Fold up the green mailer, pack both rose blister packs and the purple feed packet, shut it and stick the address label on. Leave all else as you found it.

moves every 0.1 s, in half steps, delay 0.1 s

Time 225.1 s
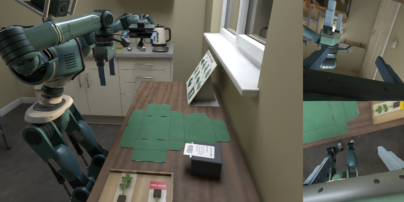C525 R459577457500600501487501401110e413534397 L491542485491513401598519493110e466541608

L617488518465436607500e503526510
L619514532465438609500
L614540544467438609500
L601564552469438609500
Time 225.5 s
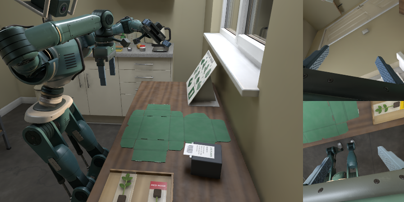C525 R459577457500600501487501401110e413534397 L513540488529498404559579516110e467545609

L584586558469438609500
L564604561471438608500
L540614562474438604500
L516620565478438601500
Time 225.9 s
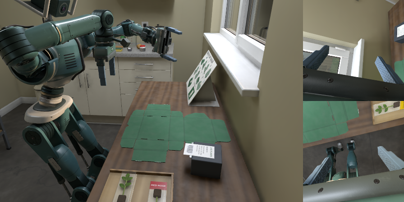C525 R459577457500600501487501401110e413534397 L532558500563518425475597502110e467549610

L496624567482436597500
L480620569485436591500
L467616575488436586500
L460608582494436579500
